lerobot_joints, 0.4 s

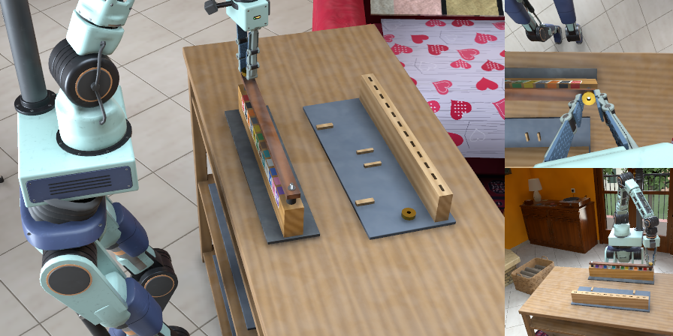R joints -17 25 20 113 -12 44 28, 399 242 148, 0 0 -100, -26 97 0, 27. Torso joints 387. Base. Camera 57 -1341 1169, 17 76 -63, 97 -23 -1
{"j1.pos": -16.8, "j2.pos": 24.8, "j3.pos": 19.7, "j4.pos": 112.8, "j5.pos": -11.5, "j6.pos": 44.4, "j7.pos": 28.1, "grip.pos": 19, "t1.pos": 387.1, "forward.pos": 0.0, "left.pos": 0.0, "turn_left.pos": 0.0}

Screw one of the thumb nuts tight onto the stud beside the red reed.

{"j1.pos": -26.5, "j2.pos": 23.7, "j3.pos": 8.1, "j4.pos": 113.0, "j5.pos": -4.8, "j6.pos": 43.5, "j7.pos": 71.5, "grip.pos": 0, "t1.pos": 387.1, "forward.pos": -0.1, "left.pos": 0.0, "turn_left.pos": 0.0}
